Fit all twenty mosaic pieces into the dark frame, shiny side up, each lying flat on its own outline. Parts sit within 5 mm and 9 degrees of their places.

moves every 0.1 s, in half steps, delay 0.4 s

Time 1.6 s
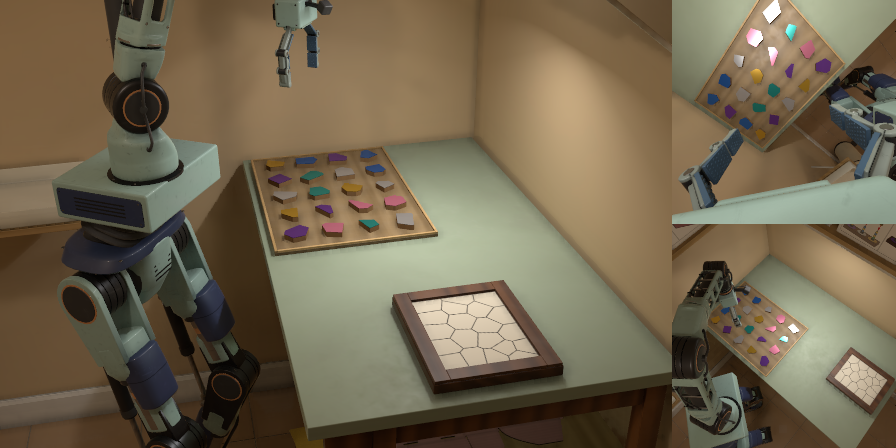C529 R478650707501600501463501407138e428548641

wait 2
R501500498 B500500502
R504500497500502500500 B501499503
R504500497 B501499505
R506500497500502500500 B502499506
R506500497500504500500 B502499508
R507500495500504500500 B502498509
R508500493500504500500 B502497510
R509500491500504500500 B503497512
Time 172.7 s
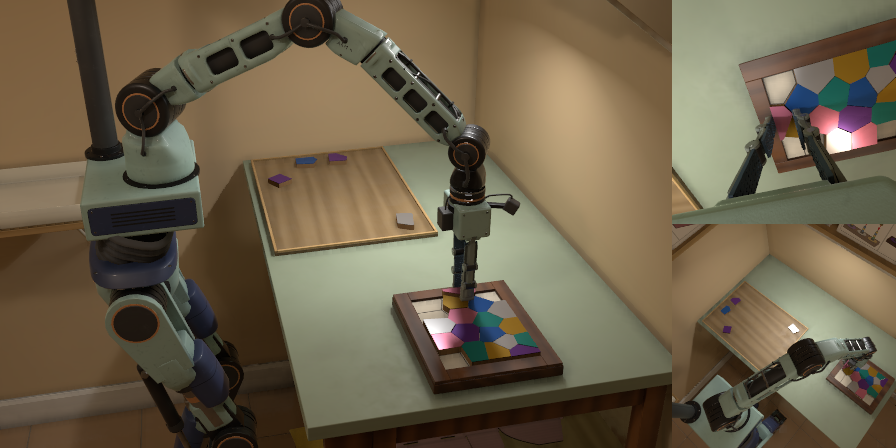C529 R559716587501600500521500402031e492593606

hold
R500500500501500498510
R500500500501500498505
hold
hold
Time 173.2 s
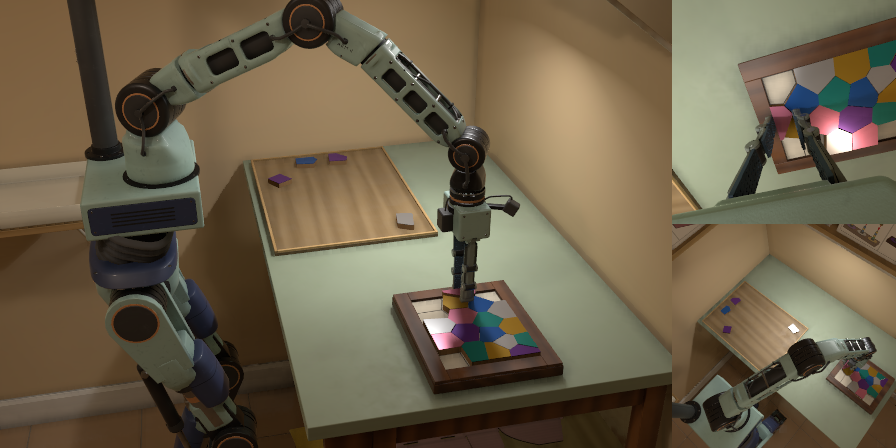C529 R559716587501600500521500402031e492593606

R500492500
R500474500
R496466507500498500529
R491472522501496503500
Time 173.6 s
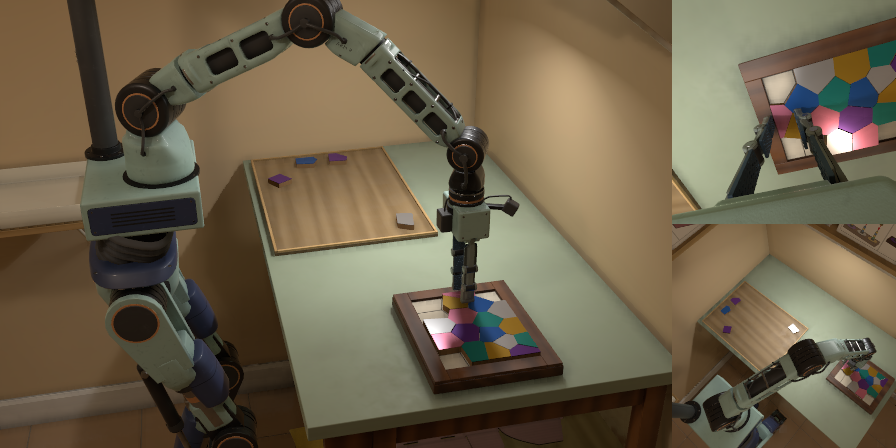C529 R559716587502600500521500402037e492592606

R484482548501490503500
R476488577500482500500
R465492601500476500500
R462494613500474500500
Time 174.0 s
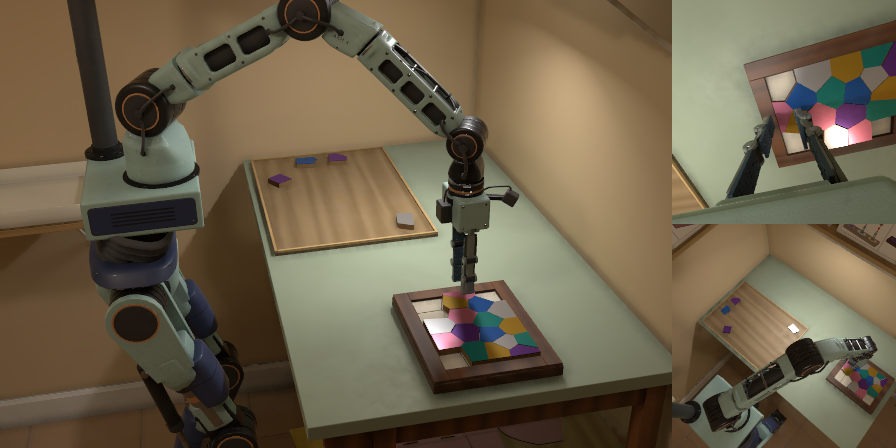C529 R558711589501600500522500403042e490588607

R462498618500472500500
R459498618499472502500
R459498618499474502500
R460500617500474500500
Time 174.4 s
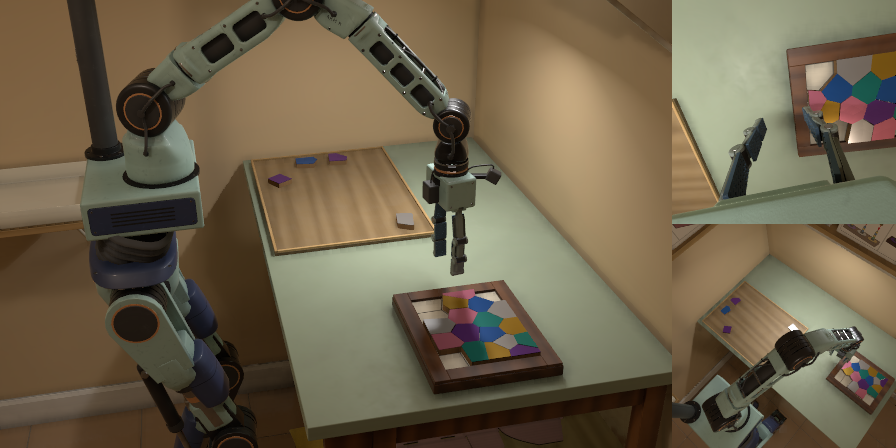C529 R552709609502600501538500407066e486581616

R462500618502472501500
R459500618502472501500
R462498618500474500500e482492561
R463498616500474500500e482496561
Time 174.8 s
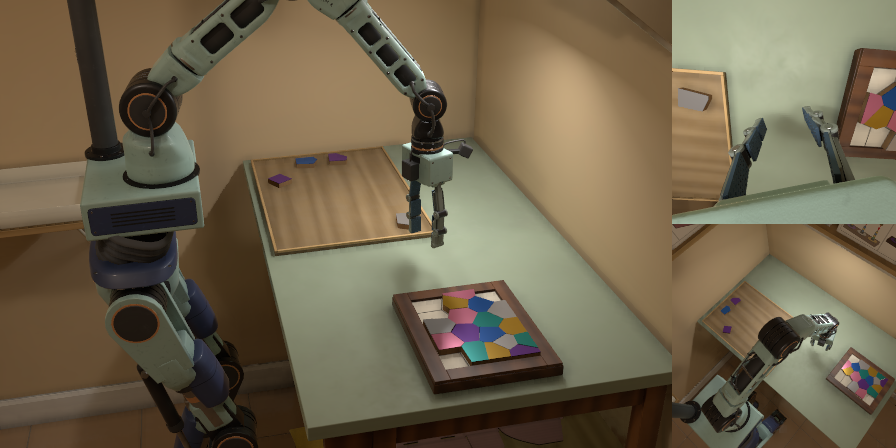C529 R543708635502600500556499417066e481575629

R461500615501472503500e485500555
R460500617501472503500e484504553
R462500618500474500500
R462500618501474498500
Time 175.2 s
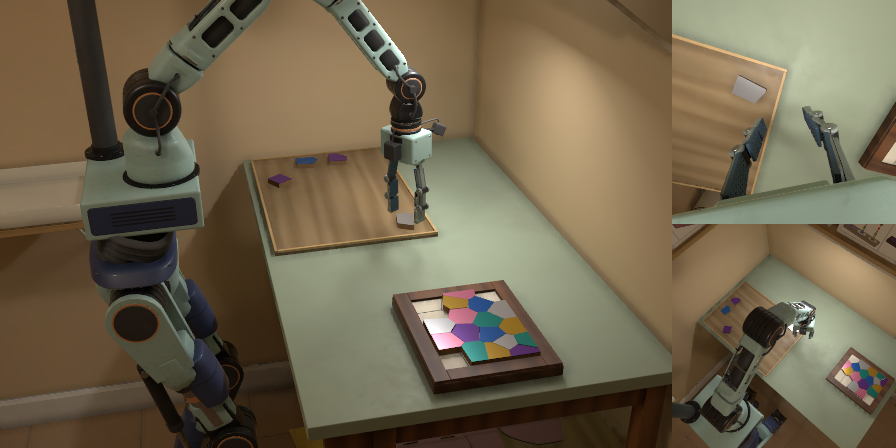C529 R534708661502600500572499430066e477573641

R462500618500472500500
R460500617500472500500
R461500619502474501500
R462500618502474501500
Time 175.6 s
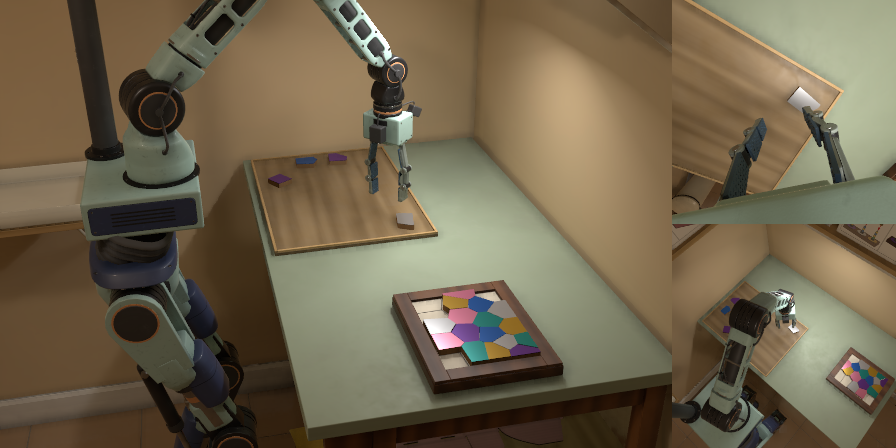C529 R526708687501600500584499446066e474575654

R462500618500472500500
R461502619501472498500
R462504618503472499500
R459504618502472501500
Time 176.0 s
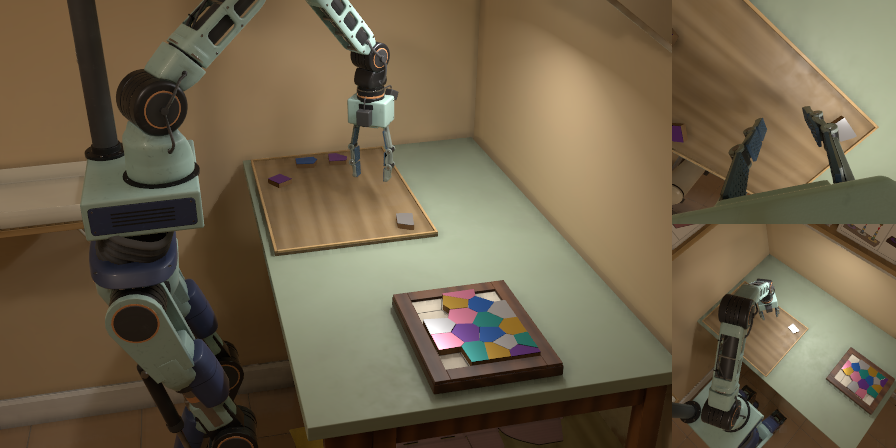C529 R517708712500600501594500465066e471580665

R462506618500474500500
R462510618501474498500
R464516610503474499500
R470518588503480499500
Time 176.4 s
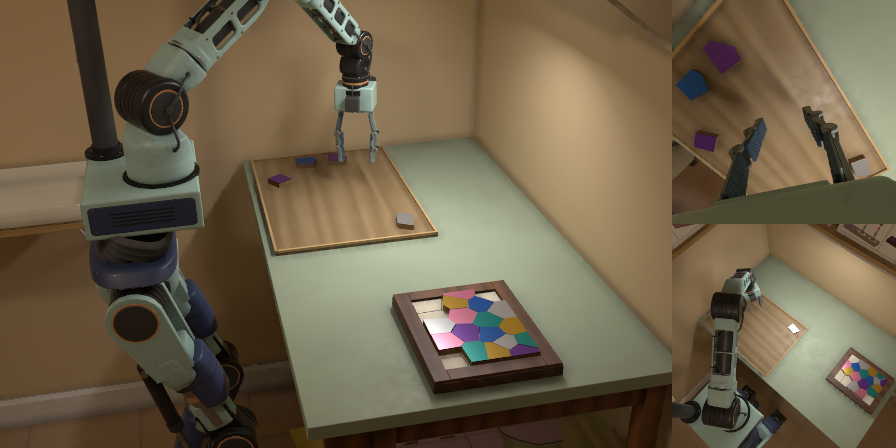C529 R508708738500600501599500486066e468588678

R478518565503484499500
R487518543503490499500
R493516523
R498508508501498498500
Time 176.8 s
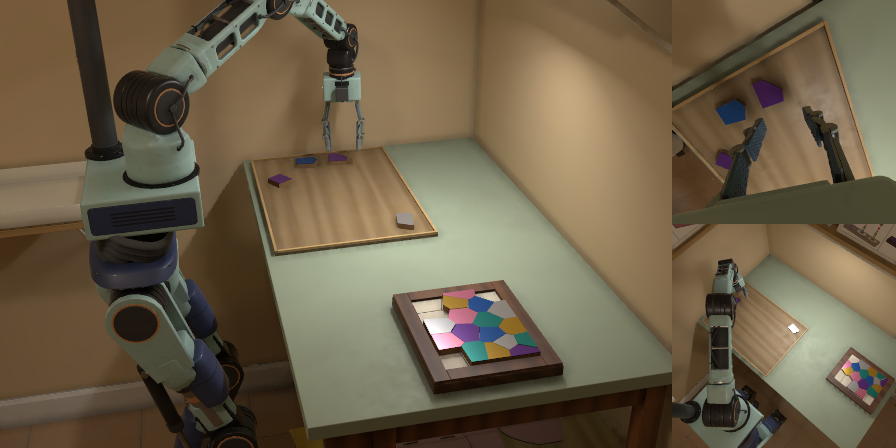C529 R500711761500600501600500504066e464603690

hold
hold
hold
hold
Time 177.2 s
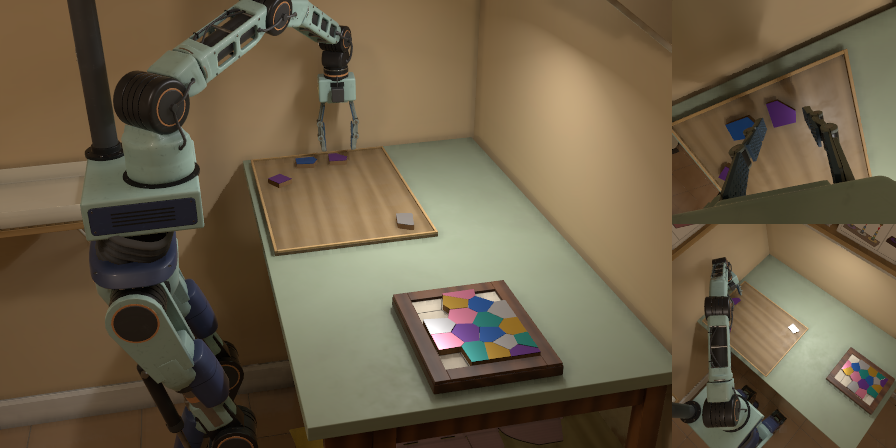C529 R498714767501600501600499509066e462609694

R499518502501502503496
R497534501501502503491
R498534499
R498520499
R500510500500500500500
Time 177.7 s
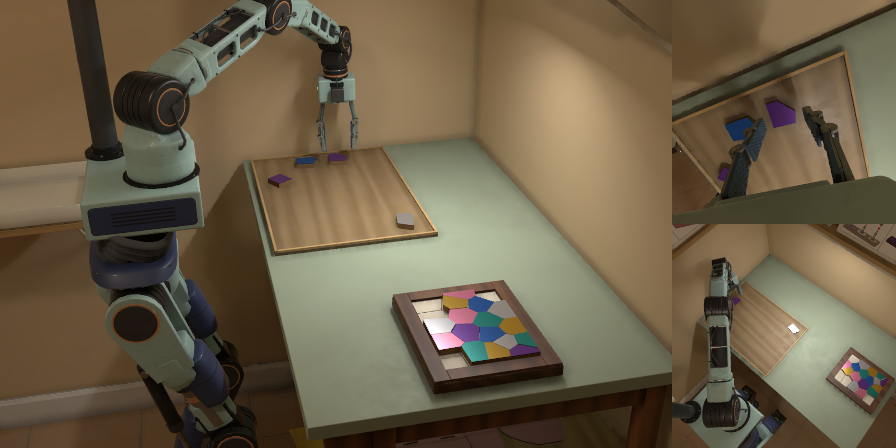C529 R498714767501600501600499509066e463610694

R500506500
hold
R500500500500500500488
R500500500
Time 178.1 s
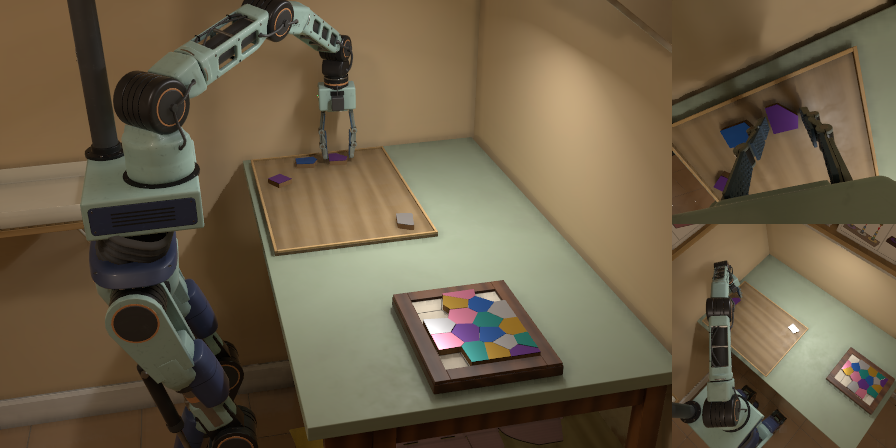C529 R498720767500600502600500508057e463614695

hold
hold
R500498500
R500484500500500500495
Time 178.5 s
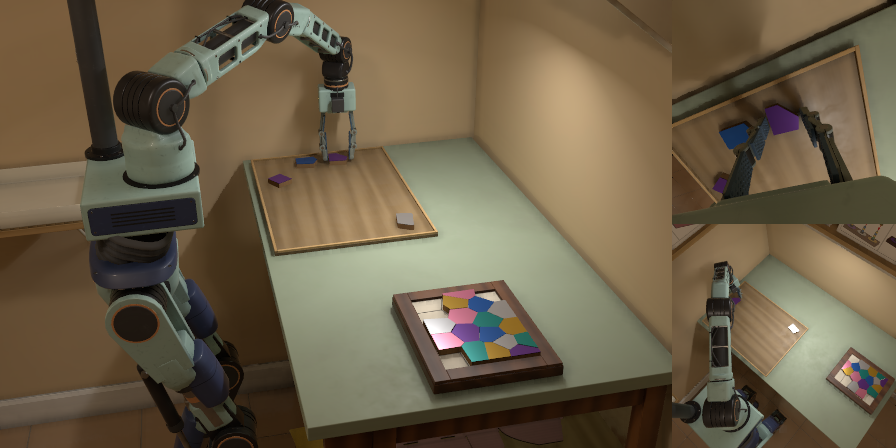C529 R498721767500600501600500508050e463614695

R501466498500502500500
R506458485500508500500
R515460467499516502500
R529466436499530502500
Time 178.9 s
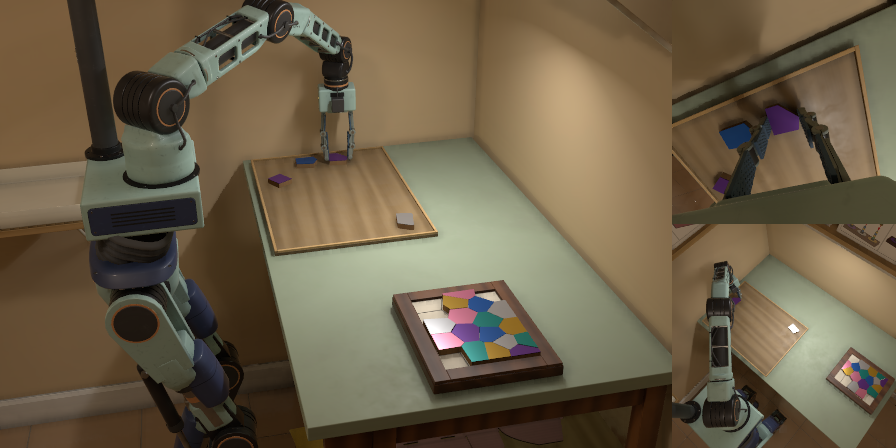C529 R498720767500600501600500508048e463613695

R538470409499544502500
R544476390499552502500
R546484384497554501500
R548492385497556501500
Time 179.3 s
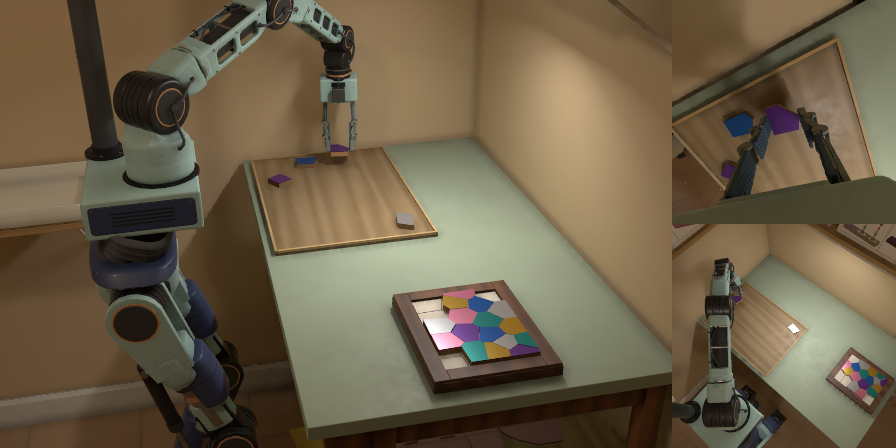C529 R501711760500600501600500495048e464602689

R549494383497558501500
R547496383499556502500
R547498383500556500500
R549500383498556499500
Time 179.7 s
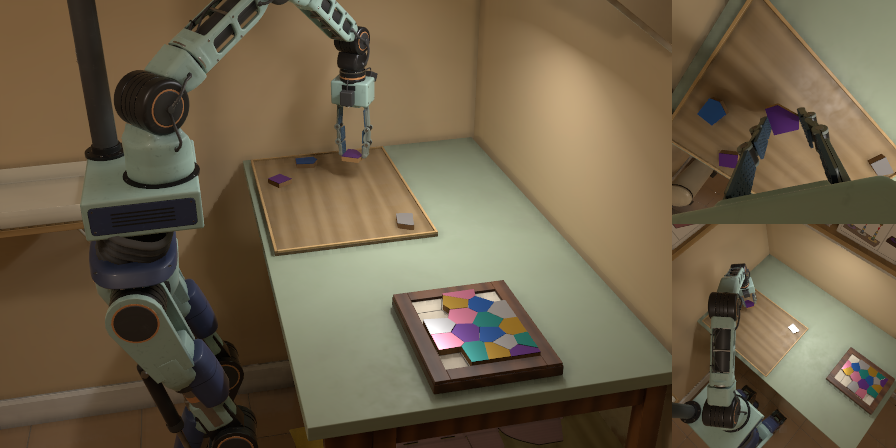C529 R511708735500600501590501456048e468588677

R549500383497556501500
R547500383497556501500
R546500384500556500500
R549500383500558500500
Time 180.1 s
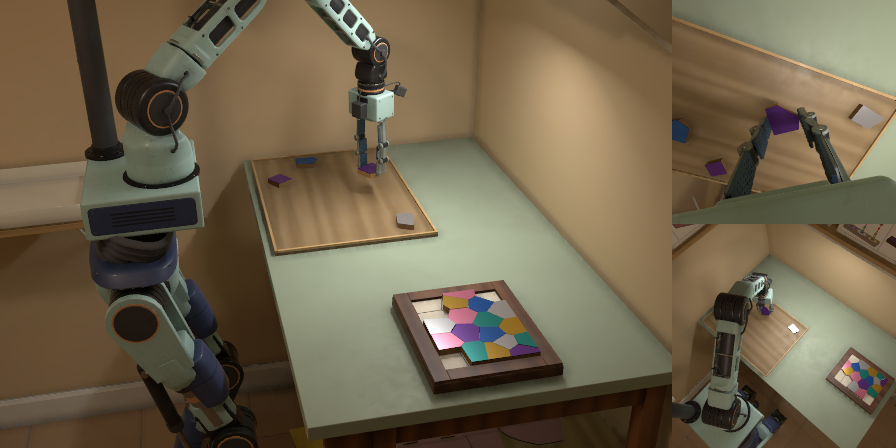C529 R522707710500600502563501422048e470580666

R549500383497556501500
R547500383497556501500
R546500384498556499500
R547502383500556500500
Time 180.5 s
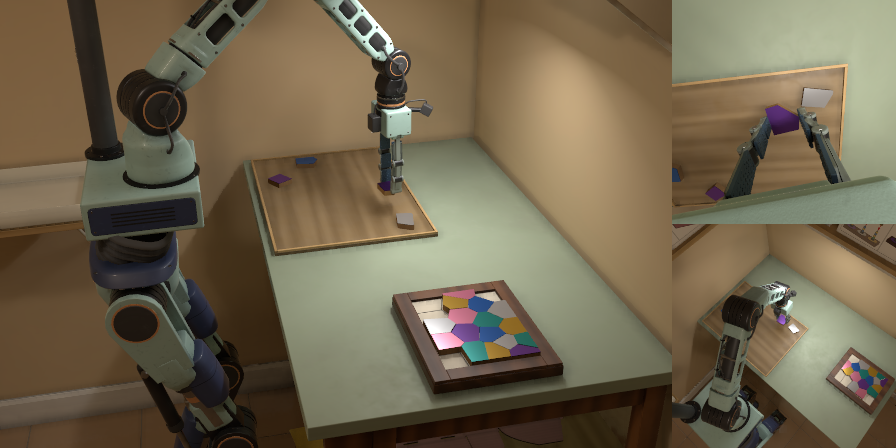C529 R532707684500600501524501403048e474577657

R549502383500556500500
R549500383498556499500
R549500383499558497500
R548502385499556497500
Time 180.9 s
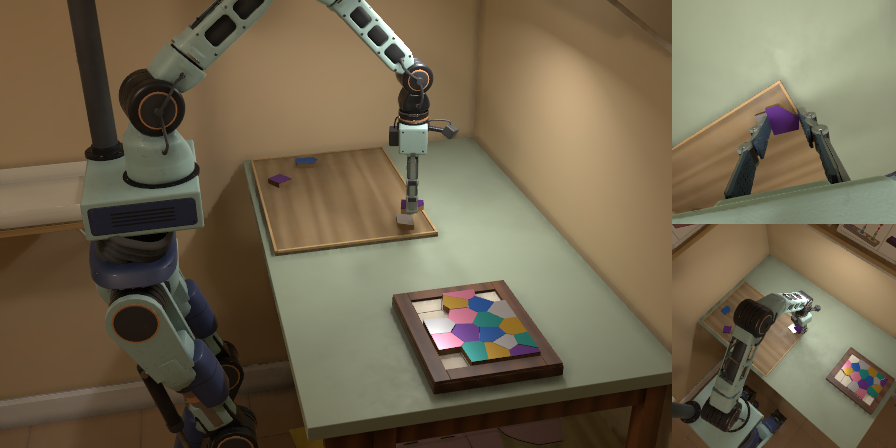C529 R543707659500600501482501402048e479578648

R549502383498556499500
R546502384500556500500
R547502383501556498500
R549504383499556497500
